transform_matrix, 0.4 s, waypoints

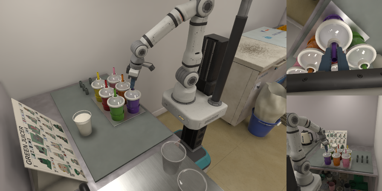R 400 -90 203, 14 -12 -98, 67 74 0, 11. Base. Camera 803 656 757, -43 -68 -59, -84 54 1
matrix: -0.731 0.669 0.136 0.400 0.658 0.744 -0.120 -0.090 -0.181 0.002 -0.984 0.203; gripper: 0.011
base: 0.000 0.000 0.000

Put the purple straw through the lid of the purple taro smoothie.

matrix: -0.731 0.669 0.134 0.400 0.658 0.743 -0.119 -0.090 -0.179 0.001 -0.984 0.202; gripper: 0.027
